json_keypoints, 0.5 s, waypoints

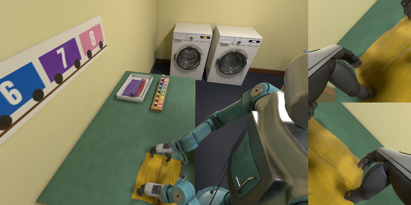R 486 -62 20, 13 0 -99, 99 -3 13, 72, tips 15 4 124, 21 91 125, 4 92 125. L 490 132 22, 13 -1 -99, -99 2 -13, 70, tips 15 -5 125, 21 -89 126, 4 -91 125. Base. Camera 420 374 818, 17 -73 -66, -97 -24 1
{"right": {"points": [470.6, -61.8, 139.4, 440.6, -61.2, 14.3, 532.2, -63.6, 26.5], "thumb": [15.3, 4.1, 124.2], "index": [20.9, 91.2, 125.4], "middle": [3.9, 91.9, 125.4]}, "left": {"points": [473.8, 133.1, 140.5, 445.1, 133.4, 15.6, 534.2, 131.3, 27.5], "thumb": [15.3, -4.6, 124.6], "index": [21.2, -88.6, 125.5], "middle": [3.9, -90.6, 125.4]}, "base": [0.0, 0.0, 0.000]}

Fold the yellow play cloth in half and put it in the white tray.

{"right": {"points": [463.3, -60.8, 139.0, 444.2, -60.4, 14.4, 519.9, -62.4, 26.4], "thumb": [15.3, 10.8, 124.2], "index": [20.9, 81.7, 125.4], "middle": [4.0, 82.6, 125.3]}, "left": {"points": [466.4, 134.1, 140.0, 445.8, 134.2, 15.2, 524.8, 132.5, 27.9], "thumb": [15.2, -9.2, 124.7], "index": [21.2, -82.6, 125.6], "middle": [3.9, -82.2, 125.5]}, "base": [0.0, 0.3, 0.000]}
